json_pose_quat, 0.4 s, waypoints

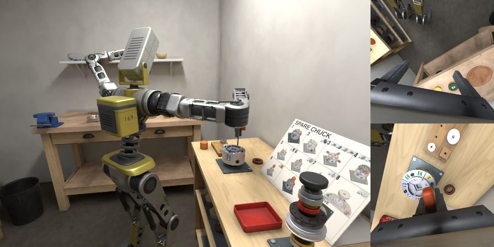R 358 -417 162, 0 -2 -100, 100 -6 0, 15. L 331 316 410, 0 0 -100, 0 100 0, 110. Base. Camera -552 -799 509, 74 60 -28, 62 -78 -3
{"right": {"position": [0.358, -0.417, 0.162], "rotation": [0.007, 0.727, 0.687, -0.009], "gripper": 0.015}, "left": {"position": [0.331, 0.316, 0.410], "rotation": [0.000, -0.001, 1.000, 0.000], "gripper": 0.110}, "base": [0.000, 0.000, 0.000]}

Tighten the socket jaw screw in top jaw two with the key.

{"right": {"position": [0.359, -0.417, 0.170], "rotation": [0.010, 0.695, 0.719, -0.008], "gripper": 0.000}}
